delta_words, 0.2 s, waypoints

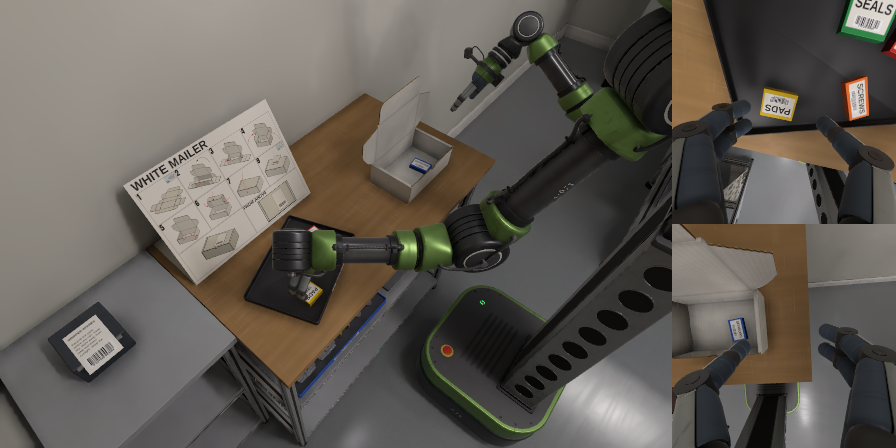R 378 731 1032, -29 93 23, 64 1 77, 75, tips 0 -47 146, 12 46 147, -12 46 147. L -54 856 498, -5 100 3, 50 0 87, 72, tips 0 45 145, 12 -44 147, -12 -43 147. Base. Camera 929, 1 79 61, 100 -1 0

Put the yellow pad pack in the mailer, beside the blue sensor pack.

R right 0 tipaway 0 open 1t500500500i500501500m500500500 L left 5 down 2 near 7 tipaway 0 open 1t500501500i500500500m500500500
